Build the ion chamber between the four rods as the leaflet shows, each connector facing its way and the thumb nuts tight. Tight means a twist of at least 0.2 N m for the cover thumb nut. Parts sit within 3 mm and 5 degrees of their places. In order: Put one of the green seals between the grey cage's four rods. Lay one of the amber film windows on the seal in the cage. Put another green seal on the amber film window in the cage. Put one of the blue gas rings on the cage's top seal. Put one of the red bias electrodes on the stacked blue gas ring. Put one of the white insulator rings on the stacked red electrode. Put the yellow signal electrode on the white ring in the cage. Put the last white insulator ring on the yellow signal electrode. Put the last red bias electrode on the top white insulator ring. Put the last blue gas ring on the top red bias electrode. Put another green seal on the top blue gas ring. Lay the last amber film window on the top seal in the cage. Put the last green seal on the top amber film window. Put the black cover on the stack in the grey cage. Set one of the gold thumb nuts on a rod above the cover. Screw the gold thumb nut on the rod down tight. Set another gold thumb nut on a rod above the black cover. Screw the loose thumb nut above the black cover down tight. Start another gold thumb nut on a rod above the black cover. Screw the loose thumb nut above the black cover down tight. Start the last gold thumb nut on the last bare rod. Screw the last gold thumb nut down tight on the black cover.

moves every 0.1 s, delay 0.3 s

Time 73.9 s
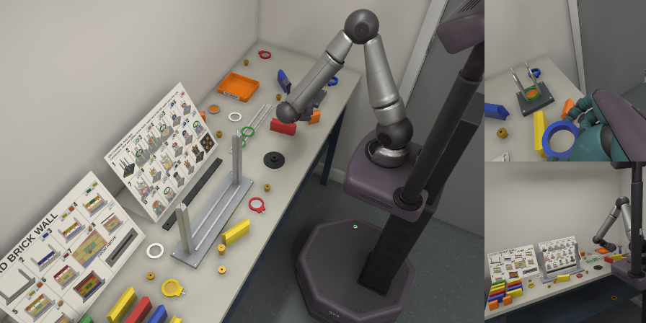C550 R550779554473570566595507532032t515514625i514577625m507545563r490542556l478541551e587672523

R544492553498482502500
R535493563497488502500e531494487
R526493570497492502500e521499504
R520494575498496502500e514504518
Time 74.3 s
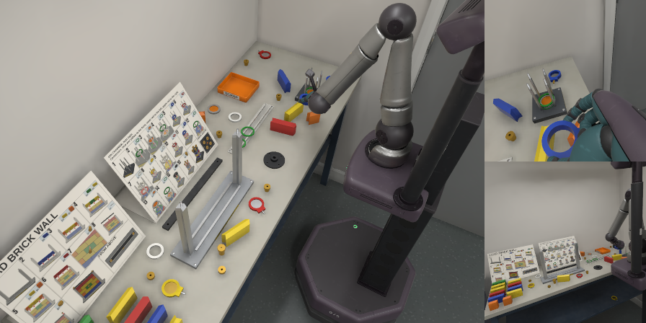C550 R564775563454570555582510556032t515514625i514577625m507545563r490542556l478541551e607662511

R516495576498497502500e509507527
R513497575498496502500t501531492r499501500e508510533
R511500570498494502500
R509505558499492502500
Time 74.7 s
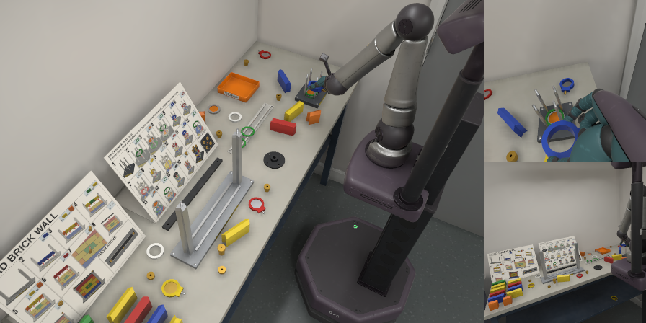C550 R573773582446570547575514565032t515514625i514577625m507545563r490542556l478541551e616661509

R507509544499491502500
R505508527
R503505514
hold
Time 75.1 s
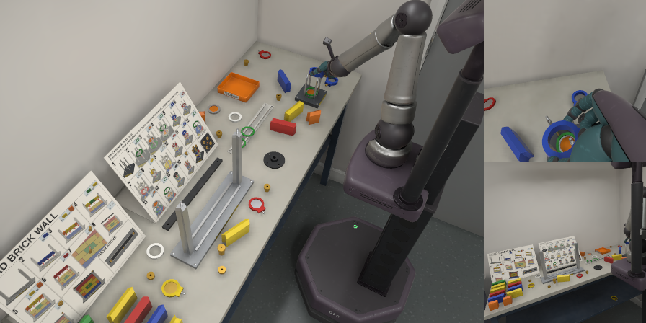C550 R576773603442570542570517569032t514515624i514577625m507545563r489543556l478541551e618664519

hold
hold
hold
hold
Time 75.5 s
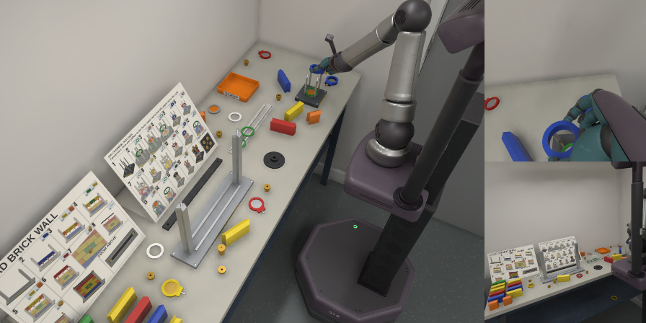C550 R577775610439570538566518573032t514515624i514577625m507545563r489543556l478541551e620666524

Rt503530493
R500499499
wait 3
R499501500
R499503501499499499500
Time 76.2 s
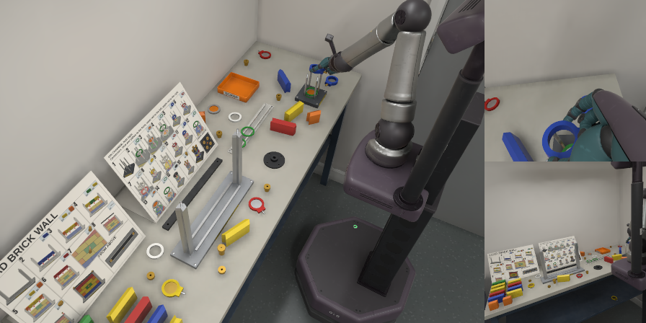C550 R577775610439570538566518573032t515514624i514577625m507545563r489543556l478541551e620666524

R499506501
R500508500
R500510499
R500511499
R500512499
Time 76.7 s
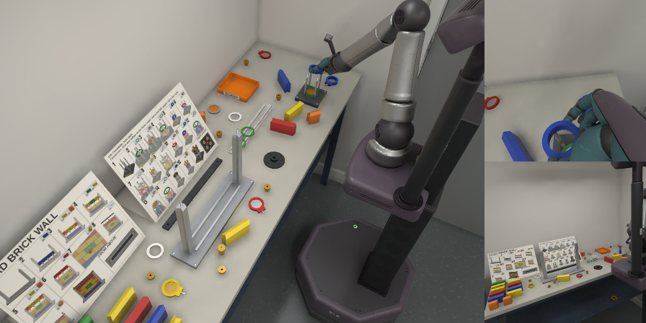C550 R577776611440570537566518573032t515514624i514577625m507545563r489543556l478541551e620667525

R500511498
R500510498
R500508498
R501506499
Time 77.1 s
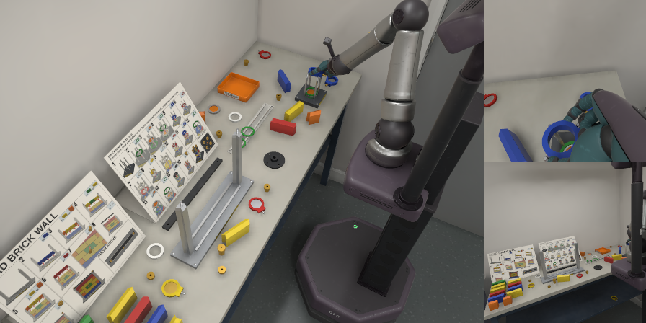C550 R576780611440571537566518573032t515514624i514577625m507545563r489543556l478541551e620668528

R501504500
R502502501
R502501501
R502501501
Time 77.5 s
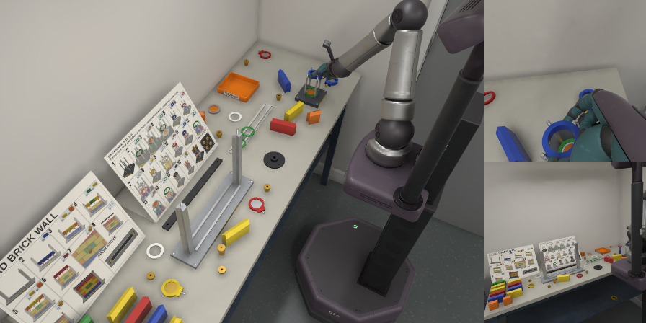C550 R576783610440571537566518573032t515514624i514577625m507545563r489543556l478541551e621670531

hold
R501502500
R501504499501500500500
R500504498503500498500
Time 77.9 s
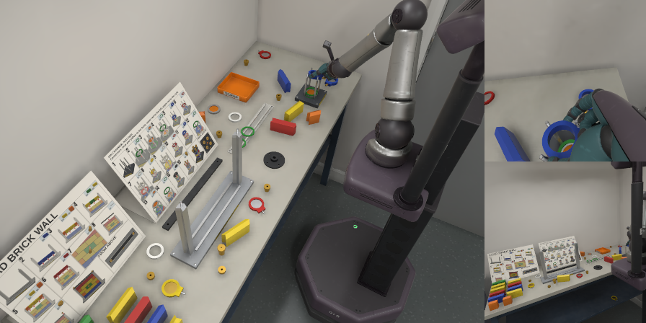C550 R577783611440571537566518573032t515514624i514577625m507545563r489543556l478541551e621671532

R499503497505500496500
R498503496508500494500
R498505496509500492500
R498507497509500492500
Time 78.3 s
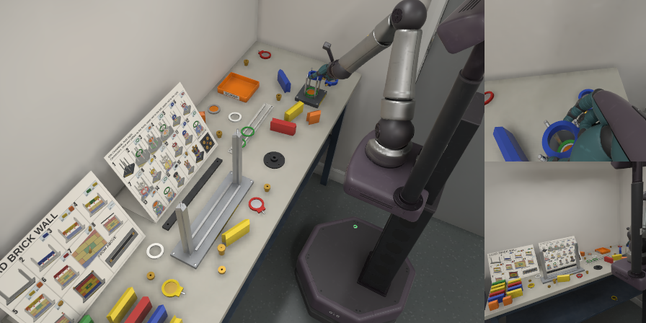C550 R577785611440571538566516573032t515514624i514577625m507545563r489543556l478541551e622671533

R499509497507500493500
R500514498505500496500e496514519
R500520499e499517522
R500525499e500521526
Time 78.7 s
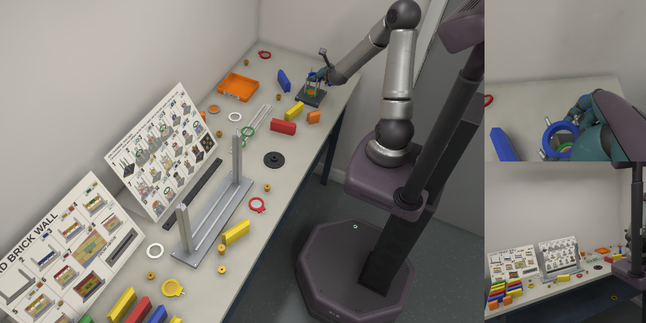C550 R576786610446572544567505574032t515514624i514577625m507545563r489543556l478541551e619673536

R501528500e499523526
R501529499e498523526
R501529499e498524525
R500526499e498522522
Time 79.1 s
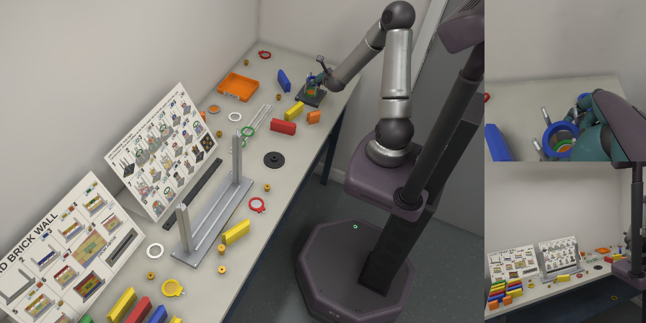C550 R576793610448572546567500575032t515514624i514577625m507545563r489543556l478541551e618678542

R500522499e498519518
R500514499e499513512
hold
hold
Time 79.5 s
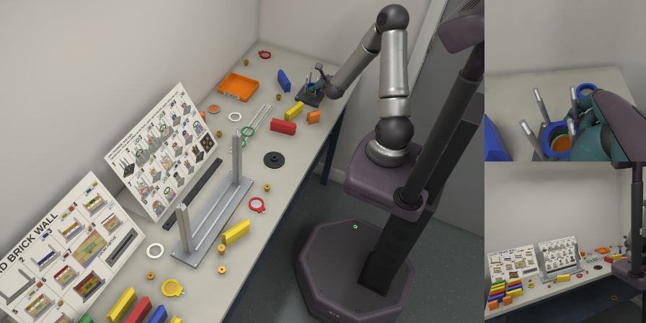C550 R576801610448572546567500574032t515514624i514577625m507545563r489543556l478541551e617685550

hold
hold
R501499499
R501498499
R501498501
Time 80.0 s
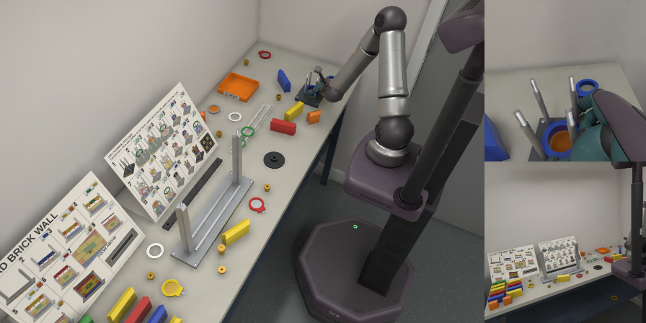C550 R576804610448572546567500574032t515514624i514577625m507545563r489543556l478541551e617688553

R500498502
R500499503
R500500501
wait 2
R500500501
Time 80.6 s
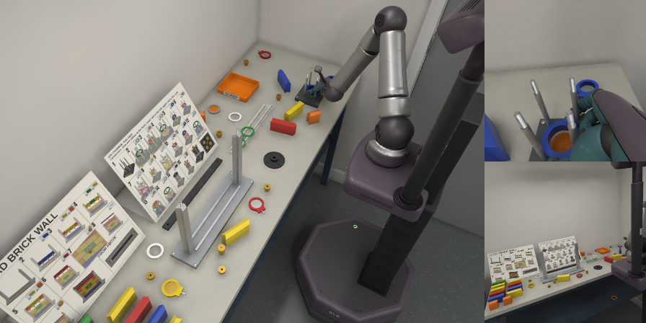C550 R576804611448572546567501574032t515514624i514577625m507545563r489543556l478541551e617688553

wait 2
Rt501516498i502485498
Rt500501500i500500501
Rt500498500i500502500
Rt500496500i500504500
Rt501493499i501508499m500500502r500499502l500500501
Rt501495500m500497505r500500504l500499504
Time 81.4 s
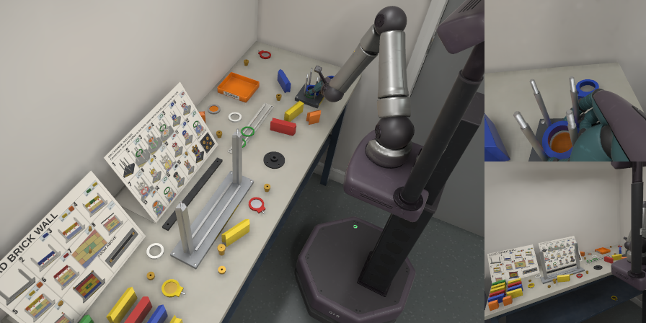C550 R576804611448572546567501574034t514513624i514578626m507545563r489543556l478541551e617688553

Rt501498500i501503500m500499509r500498506l500499503
Rt500501500r500499503l501498505
R500493500m499500507r500500502l501500503
R500481500m499501507r500500502
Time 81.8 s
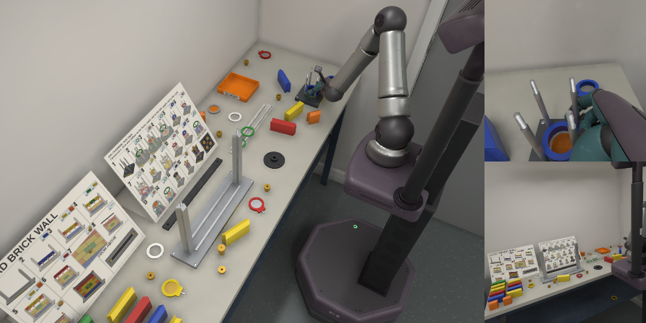C550 R576804611448572546567500574043t515506624i515586625m507542566r490542559l478541554e617688553

R500469500m499502507l500500502
R499459500m500502505r500500502l501499502e504468467
R499454499m500501503r500500502e504466462
R499452500m500501503e504466458
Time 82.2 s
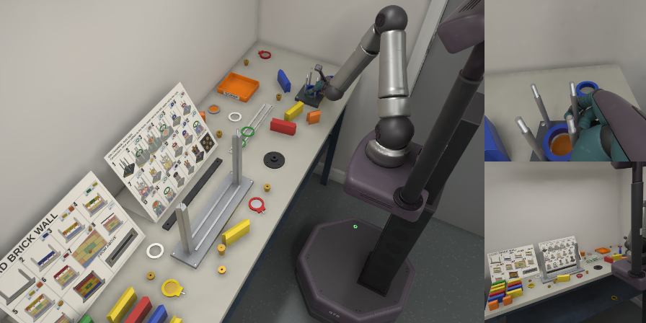C550 R577802611448572547567501574042t515508624i515585625m506543576r490541563l478540557e617687552

R499451500m500502501r500499501e503467455
R499451500m500500498e502469454
R495456488500501500500t500506501i500495500m500499495r500499501e497472454
R487466468500504500500m500498495e491476456
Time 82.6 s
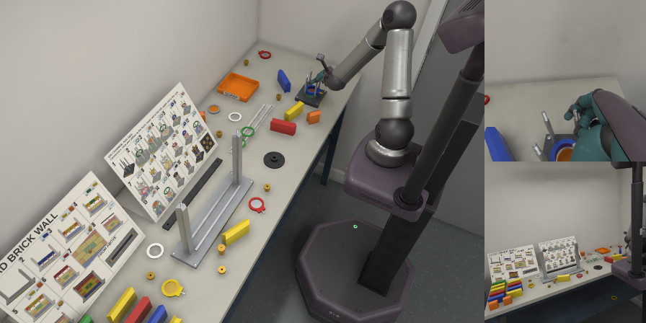C550 R576788611448571547567500574043t515508624i515585625m506545580r490541565l479539559e618677541

R478478449500507500500t500505500i500495500e485482462
R472489437500511500500i500497500e480488472
R470497431500514500500t501510499i501488499m500500497r500500498l500500499e476495483
R470503429500517500500t500503500i500495500m500500499r500501500l500500501
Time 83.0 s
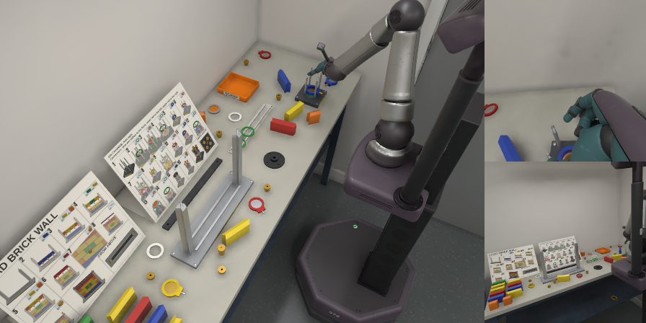C550 R574776606449571548569501573035t515513625i515581625m506544575r490540566l479539559e617668528

R470506428500519500500t500498500i499503500m500500501r500500501l500500501
R470507427500521500500i499507500r500500501
R470508427500521499500m500500501
R470508427500521499500e450519511
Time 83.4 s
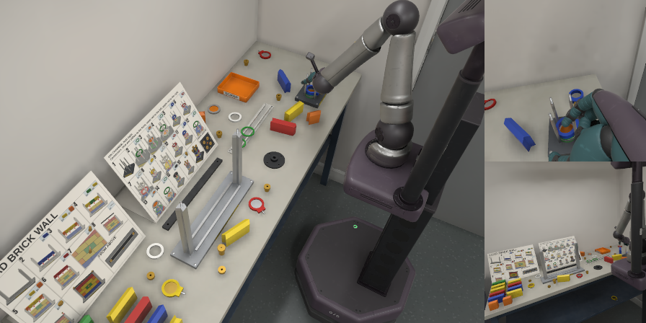C550 R564774586456571555579501562025t515519624i516573625m506544573r490540565l479539559e610665520

R470508427499521499500
R470508427499519500500
R469508427500517500500
R470508428500514500500
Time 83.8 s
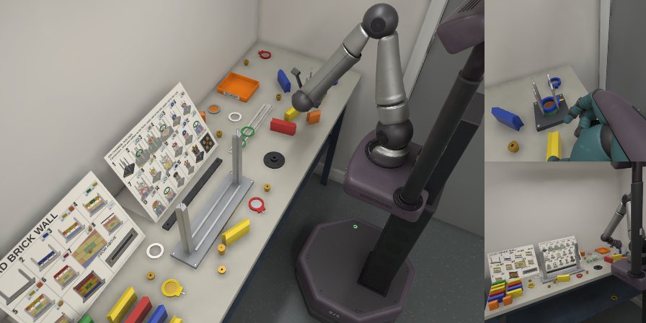C550 R555776565469571564590501543033t515514624i515579625m506544575r490540566l479539560e597669522

R470508428500511500500e447528491
R471508429
R471508429
R472508430500499500500
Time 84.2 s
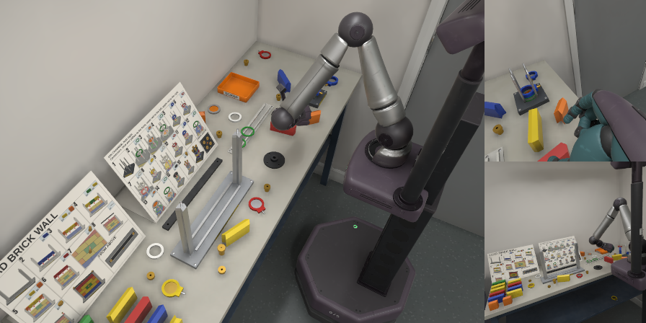C550 R546779543481571568596501526033t515514624i515579625m506544575r490540566l479539560e581676523

R472508430500496500500
R473508430501493500500e463521461
R474508430500491500500e467518453
R474508430500489500500e471517449
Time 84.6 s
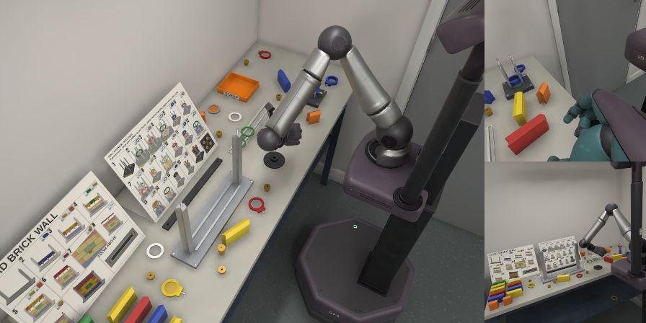C550 R536781521483571568597501523033t515514624i515579625m506544575r490540566l479539560e566684518

R474509431500488500500e476515443
R474511432500487500500e477518443
R474513432500488500500e480520440
R474517433500489500500e483524439
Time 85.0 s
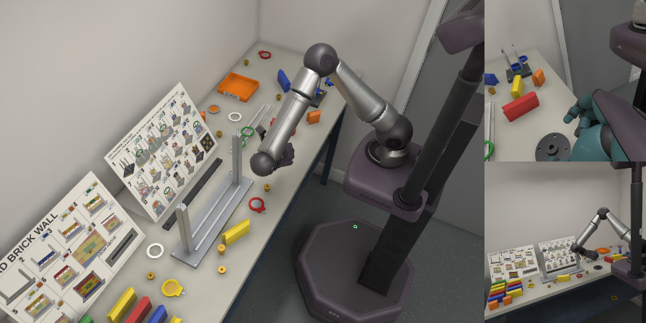C550 R527784500477571567595500532033t515514624i515579625m506544575r490540566l479539560e555690505

R475522436500492501500
R478527443500494501500e486533445
R483530454e489532452
R489531469e491529463
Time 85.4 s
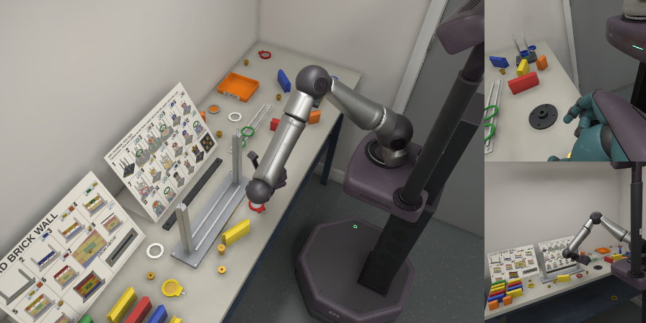C550 R517788479470571564590499543033t515514624i515579625m506544575r490540566l479539560e548695487

R494526481
hold
hold
hold
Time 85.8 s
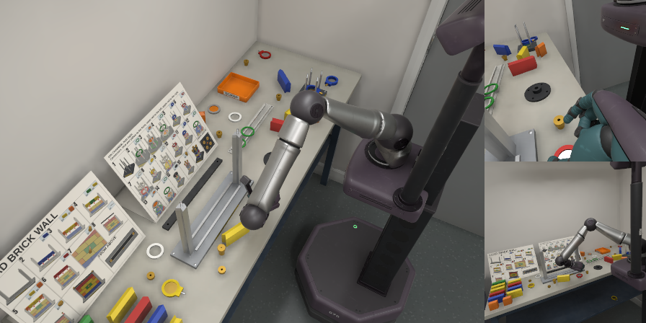C550 R511798465467570563589500546033t515514624i515579625m506544575r490540566l479539560e544705472

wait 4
R502499501
hold
hold
R501499501
hold
hold
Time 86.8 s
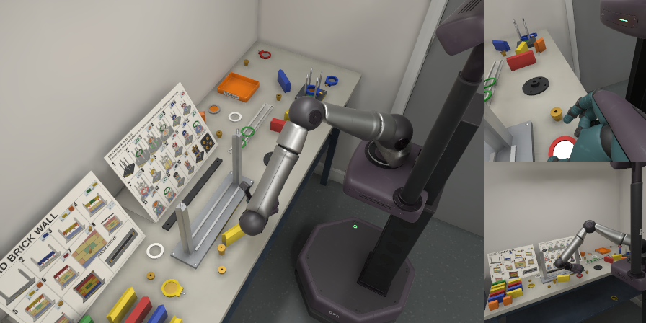C550 R511801463467571562588500547033t515514624i515579625m506544575r490540566l479539560e543708469

R501507501500501500500
R502516502
R502524502
R502526501
R502524501
R502520500
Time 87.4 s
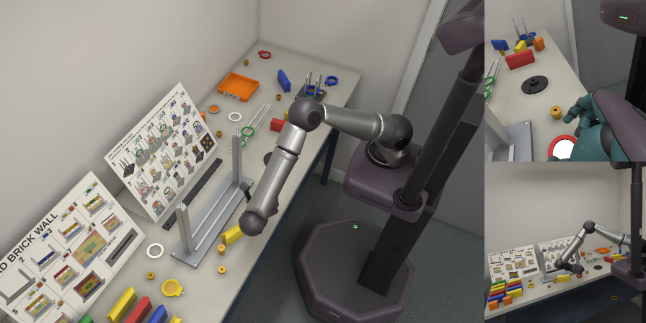C550 R511803464467571563589500546033t515514624i515579625m506544575r490540566l479539560e542710469

R501513500
hold
hold
Rt500506500i500495500
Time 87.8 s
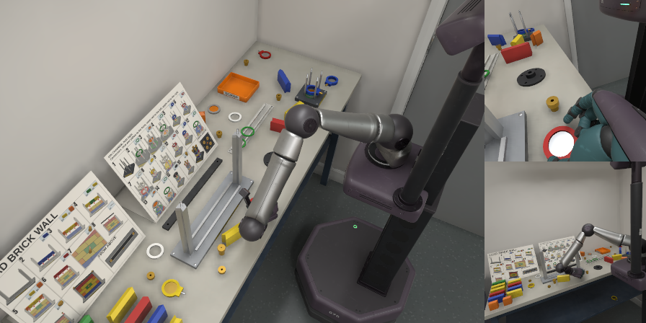C550 R511811464467571563589500546033t515514624i515579625m506544575r490540566l479539560e540715467

hold
Rt500501500i500499500
Rt500509499i501492499m500500499r500500499l500500499
Rt500510499i501491499m500500497r500500497l500500498
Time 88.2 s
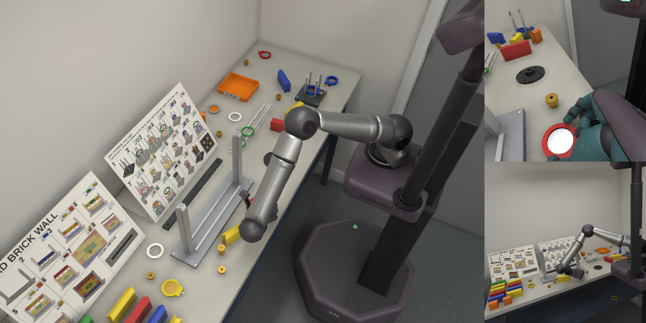C550 R511812464467571563589500546030t515516624i515578625m506544575r490540566l479539560e540716467

Rt500511499i501490499l501500497
Rt500510499i501490499m500500497r500500497
Rt500511498i501489498m500500497l500501498
Rt500512498i501488498m500500497r500501498l500501498
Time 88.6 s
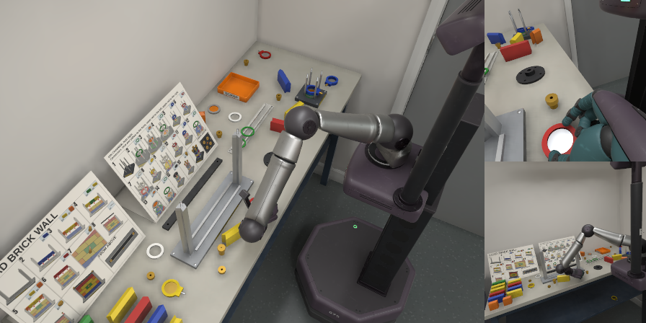C550 R511812464467571563589500546023t516521624i516574625m506544573r490540564l478539558e540716467

Rt500513497i501487497r500501498
Rt500514497i501486497m500500498r500501498l500500499
R501498501t500515496i501484496l500500499
R501488501t500517496r500501499
R501474501t501518496i502482496m500500499r500501499l500501499
R502456501t501519495i502481495m500501498r500501498l500501498
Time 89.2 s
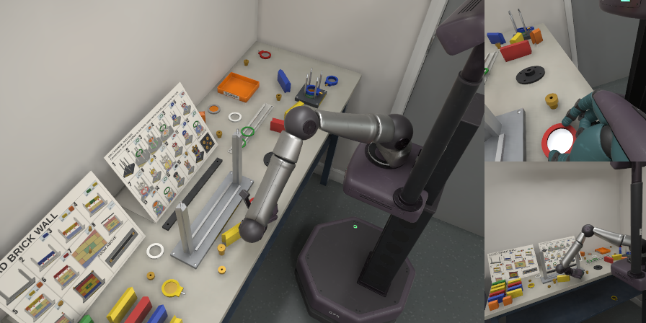C550 R511812464467571563589500546023t516521624i516574625m506544568r490541561l479540555e540716467

R504443504t501513497i502488497m500500497r500501497
R509440517m500500497l500501498
R515444532m500501498r500501498
R522458548i501488498l500500499
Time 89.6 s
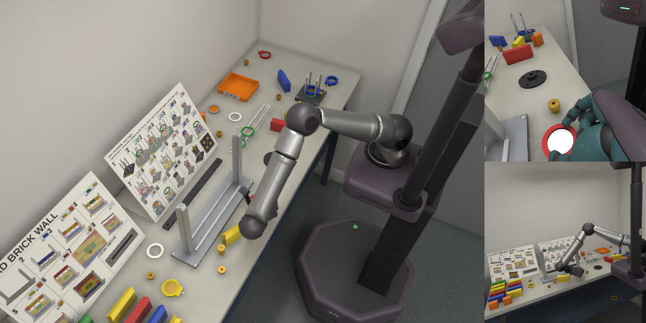C550 R511806464467571563589500546023t515521624i515573625m506544566r490542559l478541554e542712468

R527472559500501500500
R530483566500502500500
R531488569500503500500e524468540
R532490570500503500500t501515497i501484497m500500499e525470539
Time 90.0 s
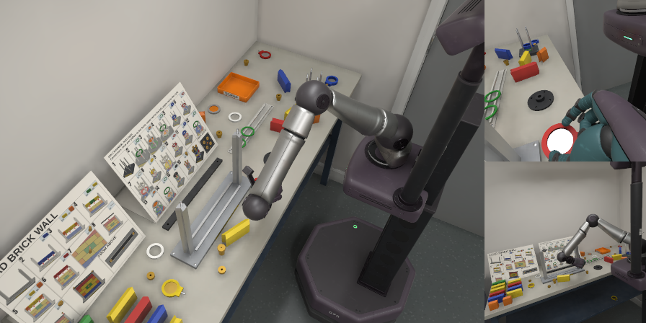C550 R514789471467571562589500547024t516521624i516574625m506545563r490543557l478542552e548697476

R532490570500504500500t501519495i502481495e527472537
R533490570500505501500t501522494i502478494
R533490570500506501500t502525493i503475493
R532490570500506501500t502528491i503472491
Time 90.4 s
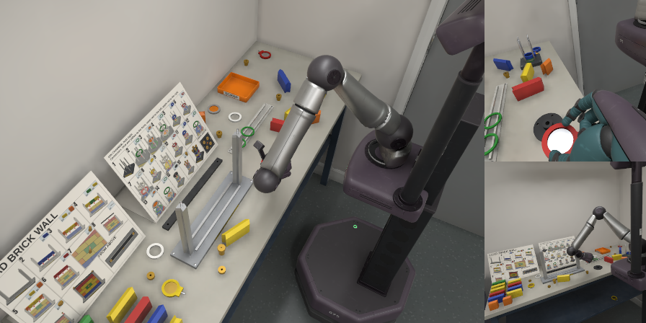C550 R523784492468571563589501545023t516521624i516574625m506545563r490543556l478541551e556685488

R532490569500507501500t502529491i503471491
R531490569500509501500
R531490569500511501500
R531490570499513502500
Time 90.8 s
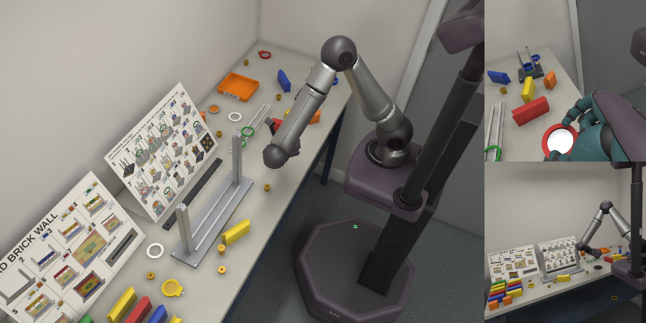C550 R533782513471571564592502540023t515521624i516574625m506545562r490543556l478541551e566677498

R531490570499514502500t502523494i504479494r500500499l501501499
R532491570499516503500t501519495i503482496
R531491570500518503500t501514497i503486497
R530490570500520503500t501518496i502483496
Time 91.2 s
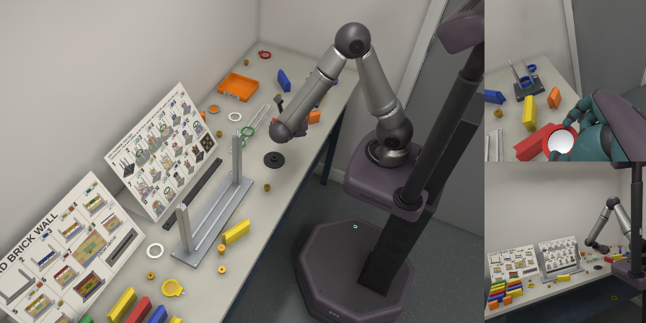C550 R543779535477571567595503530024t515521624i514573625m506545562r490543556l478541551e576672505

R530490569500522503500t501514497i502486497
R530490569500524504500t501513497i501488497
R529491568500525504500
R528491566501526504500
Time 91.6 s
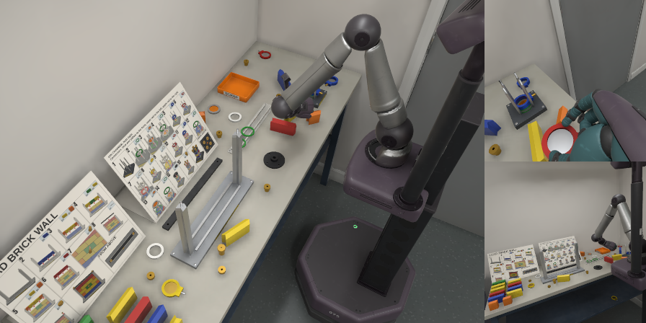C550 R553776557487571570599506512024t515521624i516573625m506545562r490543556l478542550e583670510

R527491564501526504500
R526491563502526504500e501516533
R525492561502526504500
R524494557502525504500
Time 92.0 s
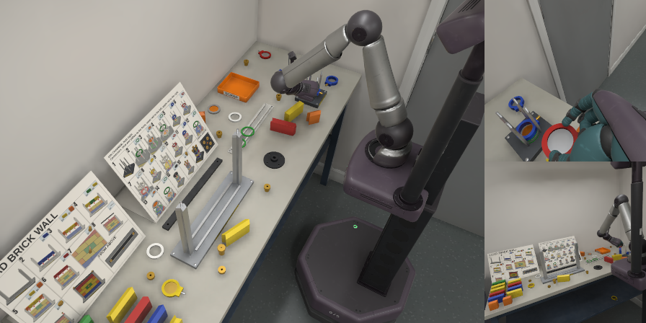C550 R562773578503571571599510486024t515521624i515574625m506545562r490543556l478542550e585671518

R522498552502523504500
R517505541502519503500
R512510530501515502500
R508510517501510501500t501514497i501486497
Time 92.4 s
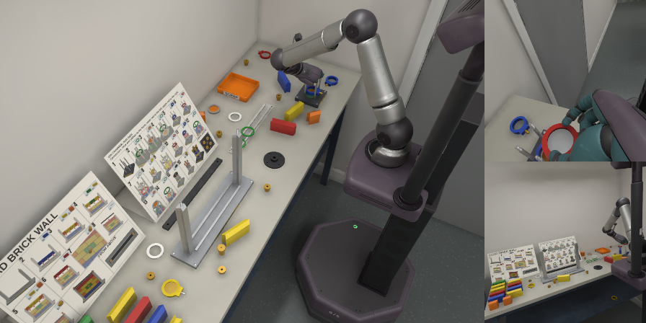C550 R570771597520570569590514459024t515521624i515574625m506545562r490543556l478542550e585677528

R504506508t501512498i501487498
hold
hold
hold
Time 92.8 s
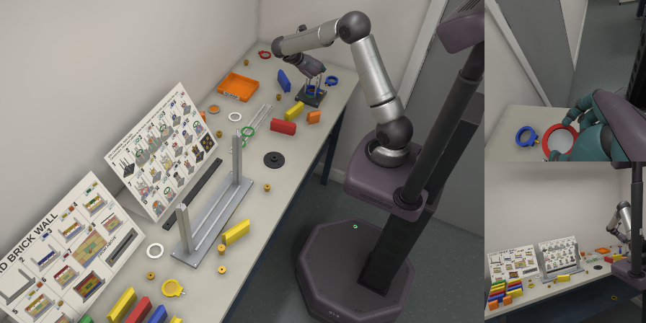C550 R575773608531570565581517444024t515521624i515574625m506545562r490543556l478542550e584683536

hold
hold
hold
R500500498
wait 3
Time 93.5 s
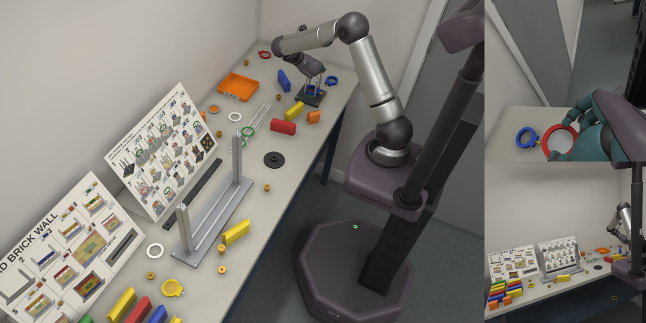C550 R576774608532570565580517442024t515521624i515573625m506545562r490543556l478542550e583684537

hold
R501502501498499502500
R500504501496498504500
R501506501
R500507500
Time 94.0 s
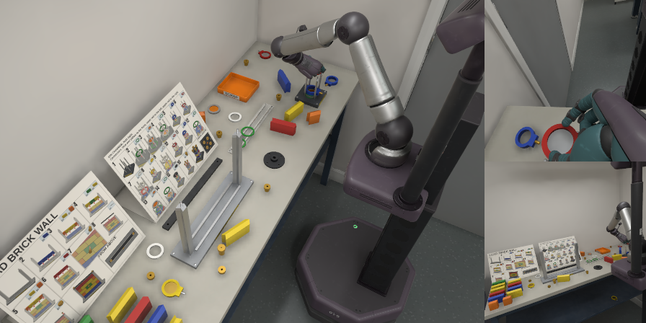C550 R575774608532570565580517442024t515521624i515573625m506545562r490543556l478542550e583684537

R501509500
R500511500
R500512500
R500512500
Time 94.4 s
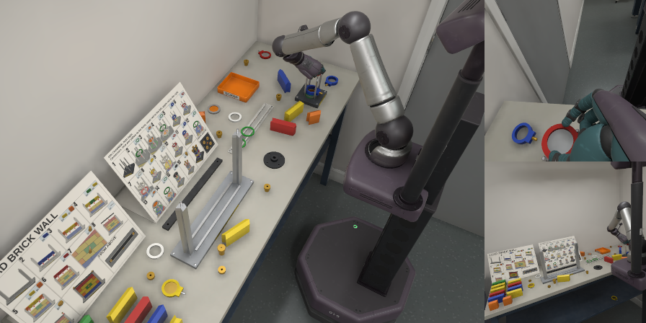C550 R575776608528573563580518443024t515521624i515573625m506545562r490543556l478542550e584684538

R500510500
R500508500
R501506499
R501504499
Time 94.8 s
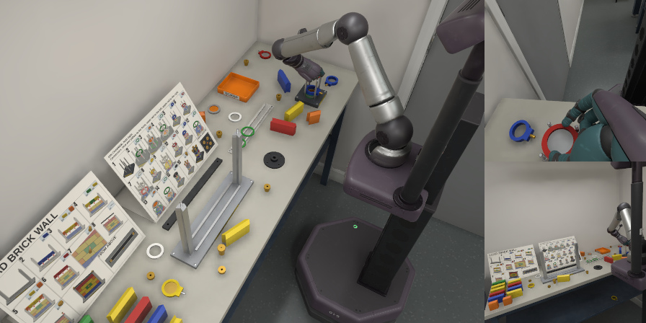C550 R575780609528573563580518443024t515521624i515573625m506545562r490543556l478542550e583686539

R502502498
R503501498
hold
R502501499
